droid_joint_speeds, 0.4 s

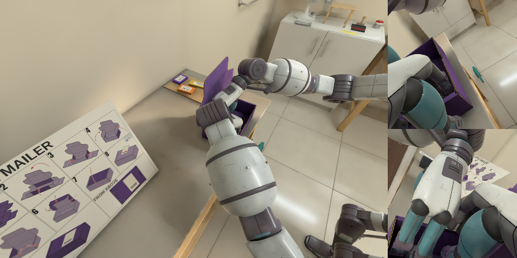R joints 79 20 -48 85 77 -58 -33, 799 112 884, 10 33 -94, 27 90 34, 32, tips 21 32 153, 30 83 154, 6 86 155. L joints 74 35 -40 92 83 -84 -50, 725 128 841, 0 -1 -100, -3 100 -1, 27, tips 21 -34 153, 30 -81 154, 6 -82 154. Torso joints 416. Base. Camera 581 588 1416, 38 -56 -74, -82 -58 2

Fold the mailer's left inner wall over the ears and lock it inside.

[0.04, 0.01, 0.01, 0.05, 0.00, -0.04, 0.06, 0.75, 0.000, 0.000, 0.000, 0.000, 0.000, 0.000, 0.001, -0.003, -0.002, 0.00, 0.01, 0.00, 0.02, 0.00, 0.00, 0.01, 0.77, 0.000, 0.000, 0.000, 0.000, 0.000, 0.000, 0.000, 0.000, 0.000, 0.000, 0.000, 0.000, 0.000]
